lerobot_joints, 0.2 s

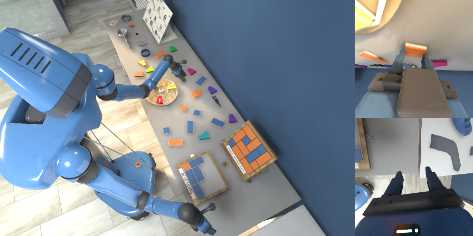R joints 17 34 105 0 -109 120, 635 -388 1008, 47 -15 -87, 57 -70 43, 59. L joints 60 36 67 28 -86 121, 480 695 842, 53 -2 -85, 2 100 0, 46. Torso joints 607. Base. Camera 514 -481 2178, -4 51 -86, 100 5 -2
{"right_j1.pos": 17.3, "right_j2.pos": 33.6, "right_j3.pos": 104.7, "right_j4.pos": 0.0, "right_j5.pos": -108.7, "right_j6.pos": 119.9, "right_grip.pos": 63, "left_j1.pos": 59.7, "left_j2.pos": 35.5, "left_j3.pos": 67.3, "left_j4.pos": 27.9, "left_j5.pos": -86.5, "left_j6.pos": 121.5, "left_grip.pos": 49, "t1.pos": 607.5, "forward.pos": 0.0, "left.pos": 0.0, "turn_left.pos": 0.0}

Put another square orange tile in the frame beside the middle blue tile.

{"right_j1.pos": 17.3, "right_j2.pos": 33.6, "right_j3.pos": 104.7, "right_j4.pos": 0.1, "right_j5.pos": -108.7, "right_j6.pos": 119.9, "right_grip.pos": 63, "left_j1.pos": 59.6, "left_j2.pos": 35.6, "left_j3.pos": 69.5, "left_j4.pos": 27.8, "left_j5.pos": -88.5, "left_j6.pos": 122.6, "left_grip.pos": 38, "t1.pos": 607.5, "forward.pos": 0.0, "left.pos": -0.2, "turn_left.pos": 0.0}
